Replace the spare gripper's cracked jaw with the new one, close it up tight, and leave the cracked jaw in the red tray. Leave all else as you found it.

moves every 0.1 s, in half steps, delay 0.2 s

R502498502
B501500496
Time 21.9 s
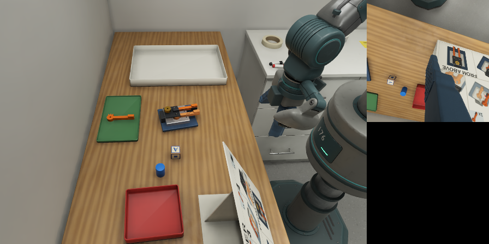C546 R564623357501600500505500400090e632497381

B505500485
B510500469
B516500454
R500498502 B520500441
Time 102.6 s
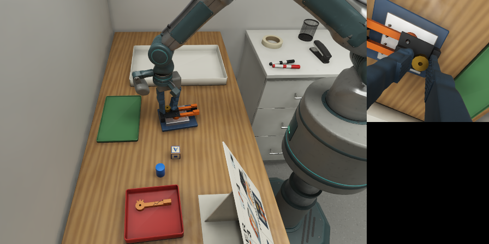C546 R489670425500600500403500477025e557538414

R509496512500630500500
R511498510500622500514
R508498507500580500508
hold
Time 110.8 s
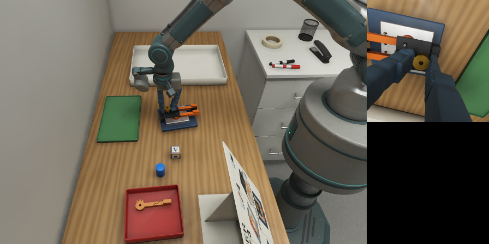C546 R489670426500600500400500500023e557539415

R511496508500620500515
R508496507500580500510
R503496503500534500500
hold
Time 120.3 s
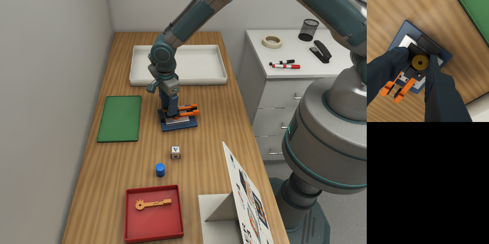C546 R491670428500600500439500579033e557538416

R494496485500372500500
R499498482500372500500
R504498482500372500500
R509496484500370502500
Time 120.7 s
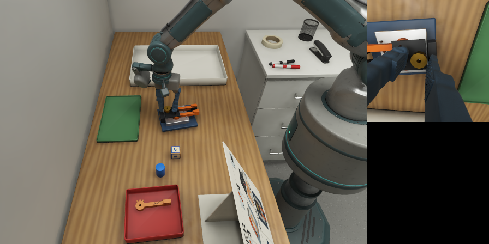C546 R488669426500600500400500503033e557539415

R512496488499372502500
R514496488500372500500
R516498492502372499500
R518498495500372500500
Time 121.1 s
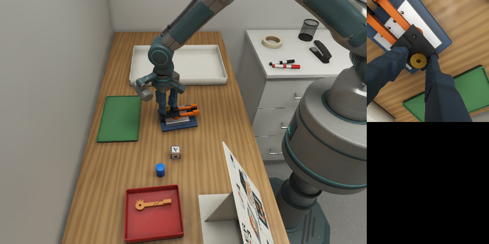C546 R489669423499600500436500423033e557538413

R519500501500372500500
R516502506500380500481
R511500506500420500500
hold
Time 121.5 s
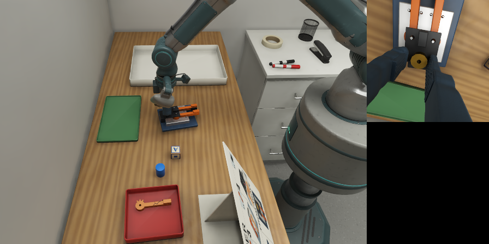C546 R492670422500600500520500402033e558536412

hold
hold
hold
R503496499502508501500
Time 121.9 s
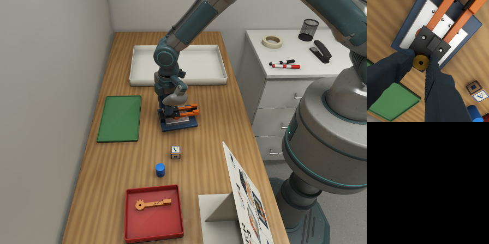C546 R493670422500600499553499415023e558536413

R497496501502550501500
R493496500500596500500
R490496502500624500500
R490496506500628500500
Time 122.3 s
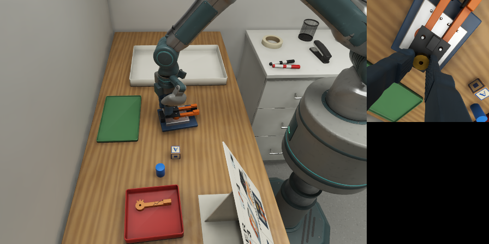C546 R493670422500600499542500409023e558536413

R490496508500628500500
R492496510500628500500
R494496512500628500500
R497496512500628500500
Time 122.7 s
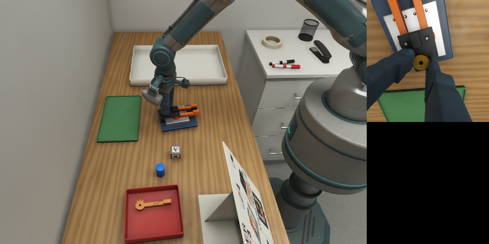C546 R490670423500600499457500410023e557538413

R499496514500628500500
R502496514500630500500
R505496514500630500500
R508496512500628500500
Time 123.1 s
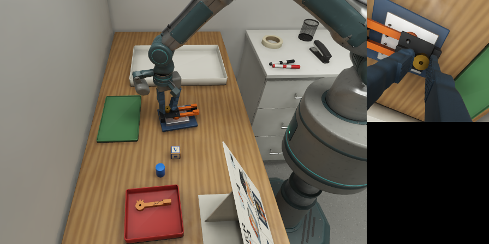C546 R489670425500600499403500477023e557539414

R511496512500628500500
R511496510500620500515
R508496507500580500510
hold
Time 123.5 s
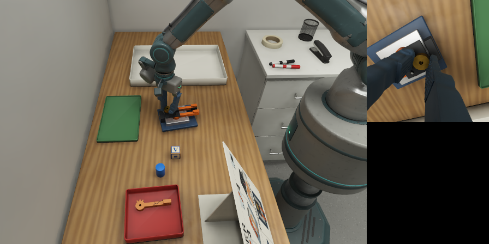C546 R490670428500600500421500562023e557538416

hold
R503498499500492500500
R496496500500450500500
R489492498500404500500
